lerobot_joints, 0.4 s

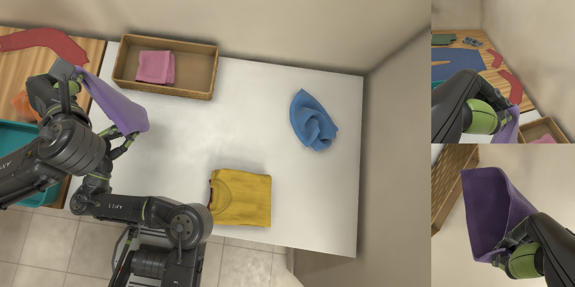R joints 94 3 -106 98 6 -102 23, 569 -1 234, 70 -71 -8, 72 70 6, 0, tips 16 40 125, 22 54 127, 4 51 127, -13 48 122, -27 49 109. L joints 119 -4 -88 53 50 -114 137, 622 54 451, 69 5 -72, -5 -99 -11, 0, tips 15 -43 124, 23 -53 126, 4 -47 125, -13 -46 122, -27 -49 109. Torso joints 350. Base. Camera 448 -264 897, 19 3 -98, 16 -99 0
{"right_j1.pos": 93.6, "right_j2.pos": 3.3, "right_j3.pos": -106.4, "right_j4.pos": 98.4, "right_j5.pos": 6.2, "right_j6.pos": -102.2, "right_j7.pos": 22.8, "right_grip.pos": 0, "right_thumb_x.pos": 16.4, "right_thumb_y.pos": 39.6, "right_thumb_z.pos": 125.0, "right_index_x.pos": 21.9, "right_index_y.pos": 53.5, "right_index_z.pos": 126.6, "right_middle_x.pos": 3.8, "right_middle_y.pos": 50.5, "right_middle_z.pos": 126.5, "right_ring_x.pos": -12.5, "right_ring_y.pos": 47.6, "right_ring_z.pos": 122.1, "right_little_x.pos": -27.2, "right_little_y.pos": 49.2, "right_little_z.pos": 109.3, "left_j1.pos": 118.8, "left_j2.pos": -4.1, "left_j3.pos": -88.3, "left_j4.pos": 52.7, "left_j5.pos": 50.4, "left_j6.pos": -113.8, "left_j7.pos": 137.1, "left_grip.pos": 0, "left_thumb_x.pos": 15.4, "left_thumb_y.pos": -42.7, "left_thumb_z.pos": 124.1, "left_index_x.pos": 22.7, "left_index_y.pos": -52.8, "left_index_z.pos": 126.5, "left_middle_x.pos": 3.8, "left_middle_y.pos": -46.6, "left_middle_z.pos": 125.0, "left_ring_x.pos": -12.6, "left_ring_y.pos": -46.4, "left_ring_z.pos": 121.8, "left_little_x.pos": -27.4, "left_little_y.pos": -49.3, "left_little_z.pos": 109.2, "t1.pos": 349.6, "forward.pos": 0.0, "left.pos": 0.0, "turn_left.pos": 0.0}

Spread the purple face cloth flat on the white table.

{"right_j1.pos": 94.2, "right_j2.pos": 6.8, "right_j3.pos": -103.9, "right_j4.pos": 104.0, "right_j5.pos": 8.4, "right_j6.pos": -100.5, "right_j7.pos": 22.7, "right_grip.pos": 0, "right_thumb_x.pos": 23.4, "right_thumb_y.pos": 89.6, "right_thumb_z.pos": 90.9, "right_index_x.pos": 17.3, "right_index_y.pos": 21.3, "right_index_z.pos": 109.2, "right_middle_x.pos": 5.4, "right_middle_y.pos": 33.4, "right_middle_z.pos": 116.6, "right_ring_x.pos": -12.4, "right_ring_y.pos": 46.4, "right_ring_z.pos": 121.7, "right_little_x.pos": -27.1, "right_little_y.pos": 49.2, "right_little_z.pos": 109.3, "left_j1.pos": 120.4, "left_j2.pos": 1.1, "left_j3.pos": -90.2, "left_j4.pos": 60.6, "left_j5.pos": 55.0, "left_j6.pos": -108.6, "left_j7.pos": 135.5, "left_grip.pos": 0, "left_thumb_x.pos": 22.8, "left_thumb_y.pos": -88.4, "left_thumb_z.pos": 92.4, "left_index_x.pos": 16.8, "left_index_y.pos": -20.4, "left_index_z.pos": 108.0, "left_middle_x.pos": 5.0, "left_middle_y.pos": -33.9, "left_middle_z.pos": 117.6, "left_ring_x.pos": -12.7, "left_ring_y.pos": -46.5, "left_ring_z.pos": 121.9, "left_little_x.pos": -27.5, "left_little_y.pos": -49.8, "left_little_z.pos": 109.2, "t1.pos": 349.7, "forward.pos": 0.1, "left.pos": 0.0, "turn_left.pos": 0.0}
